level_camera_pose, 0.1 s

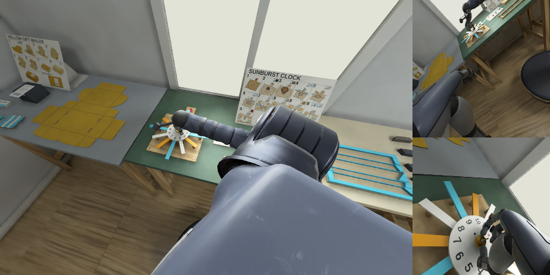R -148 653 503, 0 100 0, -33 0 94, 9, tips 9 30 107, 19 63 109, 6 45 62, -10 43 56, -22 41 51. L -424 468 -256, 0 100 0, -27 0 -96, 96, tips 15 29 113, 21 -122 113, 4 -123 115, -12 -123 111, -29 -118 91. Base. Head -54 55. Camera 700, 0 82 57, 100 0 0
R463663376500600500467500594009t500500500i500500500m500500500r500500500l500500500 L394617186500600500473500404096t500500500i500500500m500500500r500500500l500500500 B500500500 E500500

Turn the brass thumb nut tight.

R463664376500600500469500595000t508514493i501488493m500500501l501500500 Li500499499l500498499
